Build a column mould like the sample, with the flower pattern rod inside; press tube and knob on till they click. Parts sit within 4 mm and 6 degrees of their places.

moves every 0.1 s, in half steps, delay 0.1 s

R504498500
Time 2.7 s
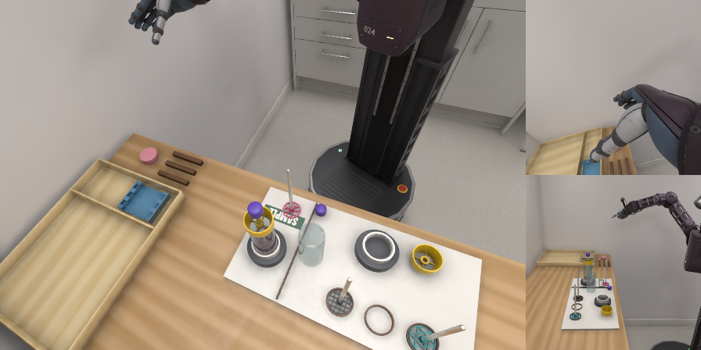C555 R436572386435556449438500579081t513490603i518589604m503590605r489590602l476588586e496538454

B499503502
B498511507
B496523515
B493535522
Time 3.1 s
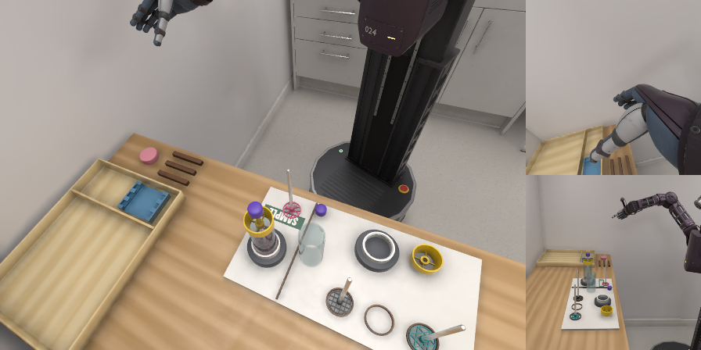C555 R440572382436556447437501577081t513490603i518589604m503590605r489590602l476588586e500538449

B490546529
B488554535
B487560539
B486565542
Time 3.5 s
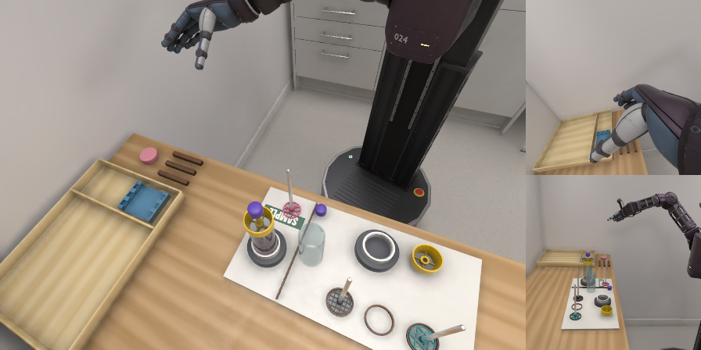C555 R463572359440556442431500572081t513490603i518589604m503590605r489590602l476588586e513538435

B485568544
B485569545
B485567543
B486564541
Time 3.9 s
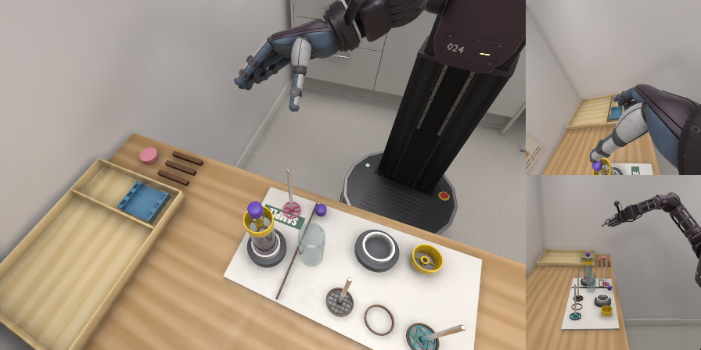C555 R505572326449556435421500562081t513490603i518589604m503590605r489590602l476588586e547538406

B488558537
B490550533
B492539526
B494529519
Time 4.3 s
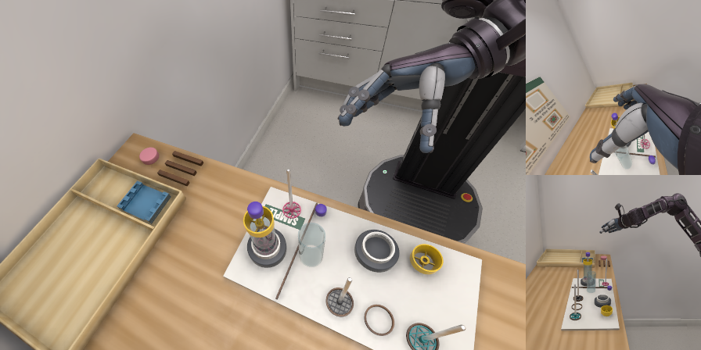C555 R536572307455556430416500554081t513490603i518589604m503590605r489590602l476588586e570538391

B496518511
hold
hold
hold
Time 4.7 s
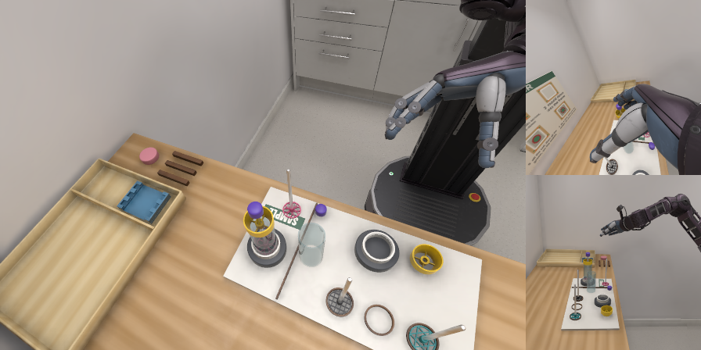C555 R543572304457556429415500552081t513490603i518589604m503590605r489590602l476588586e575538388

hold
hold
hold
hold
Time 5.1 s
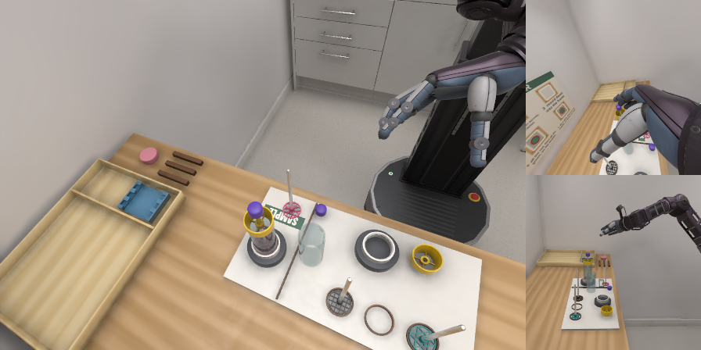C555 R542572304457556429415500552081t513490603i518589604m503590605r489590602l476588586e575538388

hold
hold
hold
Ri501500500r500489501l500497502
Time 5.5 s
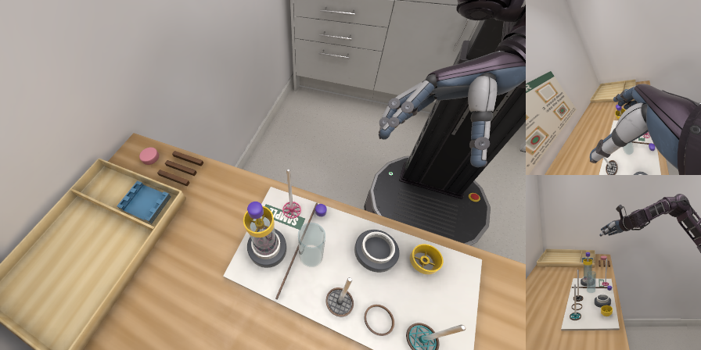C555 R542572304457556429415500552081t513490603i518589604m503590605r489590602l476588586e575538388

Rm501500500r500467495l501480506
Ri502500500m502500500r501448474l505453495
Rr502455458l506448471
Rr502476459l504465461
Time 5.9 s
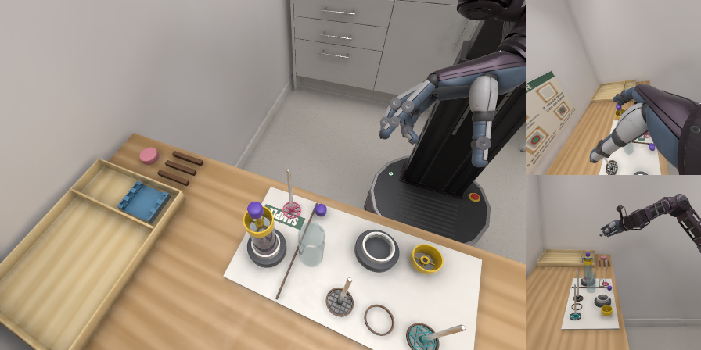C555 R542572304457556429415500552081t513490603i519589604m505590605r491539581l481543583e575538388

Rr500495476
Rr500500491
Rl501500497
R497512508506496497500r501500499l501500498
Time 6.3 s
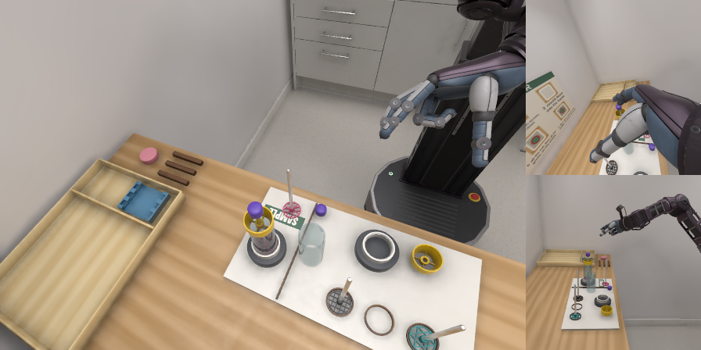C555 R542572304457556429415500552081t513489603i520589604m505590605r491534557l482532553e575538388

R486530522513488494500
R474548533523482491500
R464558540527478491500l500500499
R463564541529476489500
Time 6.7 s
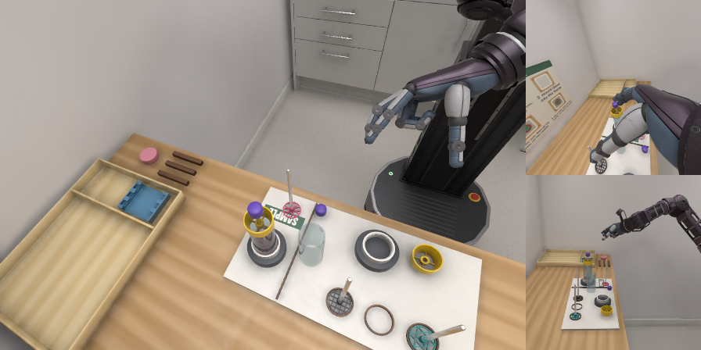C555 R537581309467567433410498543081t513489603i520589604m505590605r492534556l482532551e568540394

R464568538531474488500
R464568534531476488500l500501499e446542535
R463570531531476488500e445552529
R465564524527478491500e450554522
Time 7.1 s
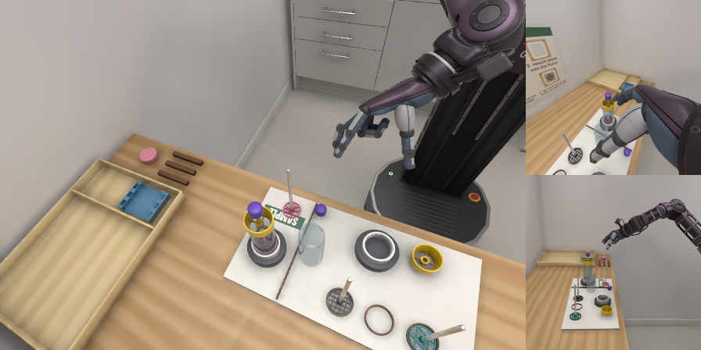C555 R531594316481580443404498529081t513489603i520589604m505590605r492534556l482532551e560545400

R470556518523480491500e460550517
R481536512515488494500e473536509
hold
hold
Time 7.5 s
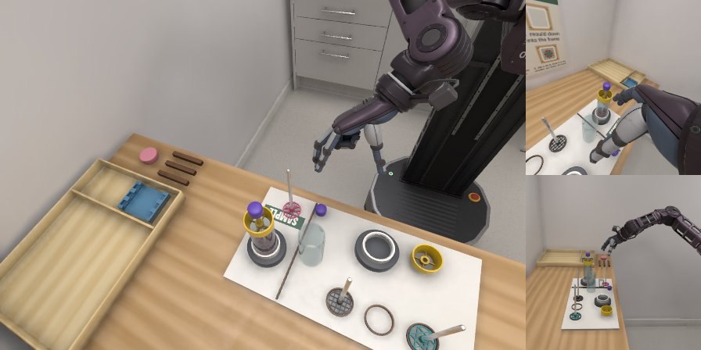C555 R525604320492588454401500517081t513489603i520589604m505590605r492534556l482533550e552554403

hold
hold
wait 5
R488516497t500502501i500497501m500499500
R471540495t500509503i500494502m500495501r500500498l500500499e479538494
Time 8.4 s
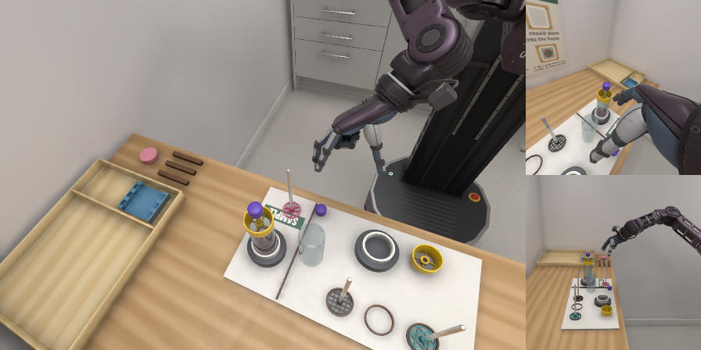C555 R525604320492588454402500517081t513489603i520589604m505590605r492534556l482533550e552555403

R452568490t500505501i500496501m500498500r500500499e471564489
R446584482t500499500i500501500l501500500e470580481
R449592476t500497499r500500501l500500501e479578472
R462588470e488570467
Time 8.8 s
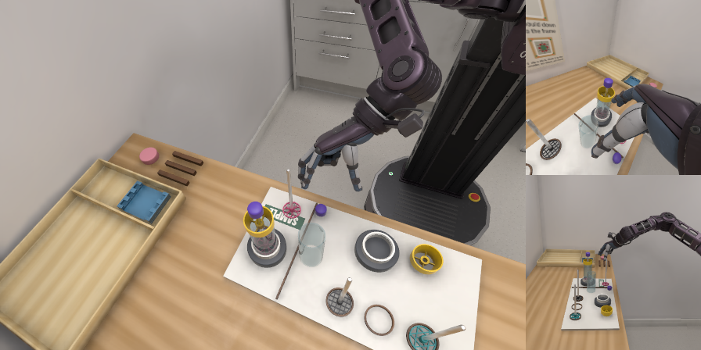C555 R517615317492588454402500517079t513494604i520585606m505587606r492534555l482533549e547565400

R479572472500498502500e494560468
R489554477t500499500e499544472
R499528488e500522486
Re499510494
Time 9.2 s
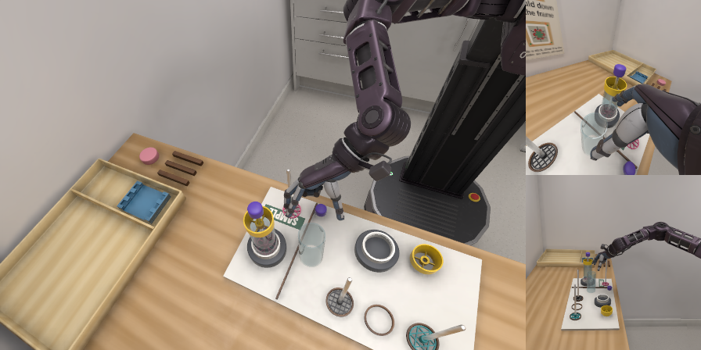C555 R511631312492589454401500517081t513491604i520588605m505587605r492534556l482533550e546578393

hold
R502498502
R502498500
R502504496t500505501i500495501m500495500
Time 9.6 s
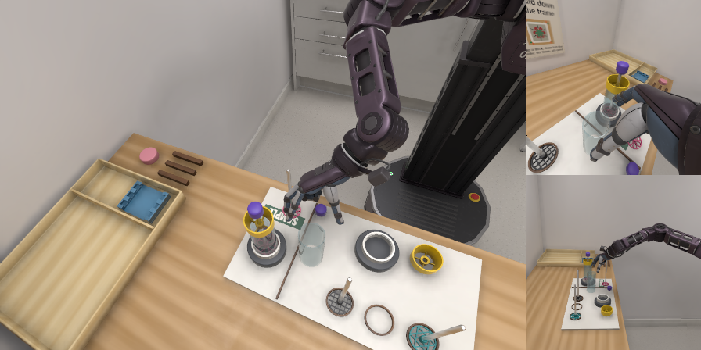C555 R511632311492588454401500517081t513491604i520588605m505587605r492534556l482533550e546578394

R501516490
R500528486i500495500m500495500
R500534482i500497500m500497500
R500532482m500498500
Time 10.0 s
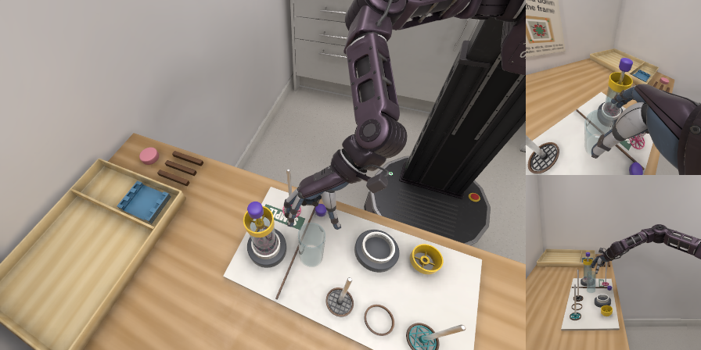C555 R510636309492588454401500517074t513496605i520582606m505582605r492534556l482533550e547581390

R498526486498502500500t500497500i500501500m500499500
R501518490t500501501i500498500m500498500r500500499l500500499
R502512496t500501500i500499500m500499500r499500500
R502506498500500500500t500503500
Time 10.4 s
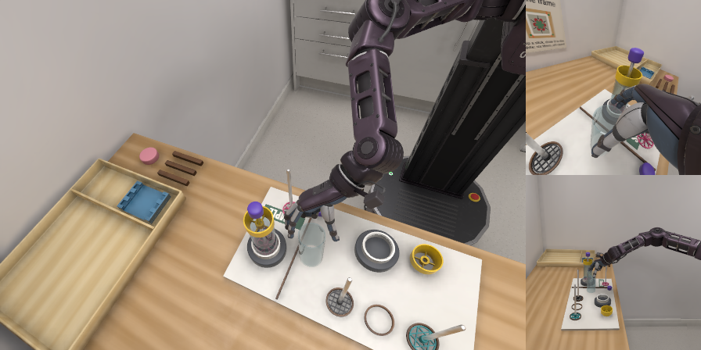C555 R510641306492588454402500517073t513495605i520581606m505581605r492534556l482533550e548584387

Rt500501500m500498500
Rt500506501i500497500m500496500r500500498l501500499
Rt499500500i500501500m500499500r501500500l501500500
Rt500505500i500498500m500498500r500500499l501500499
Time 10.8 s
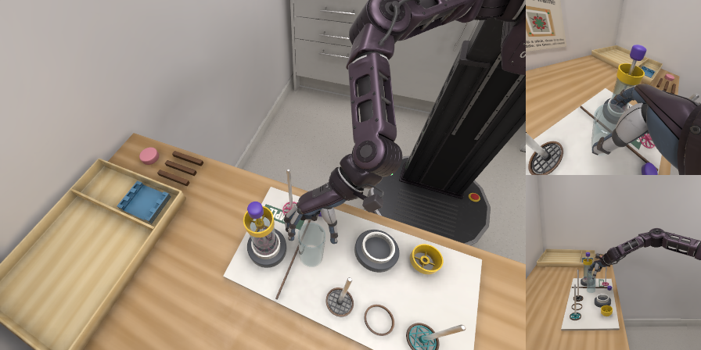C555 R510642306492588454402500517066t513500606i520579606m505578605r491534555l482533549e548584387

Rt500500499i500497500m500495500r500500501l500500501
Ri500497500m500495500
Rt500501499i500497500m500495500
Rt500502500i500497500m500495500
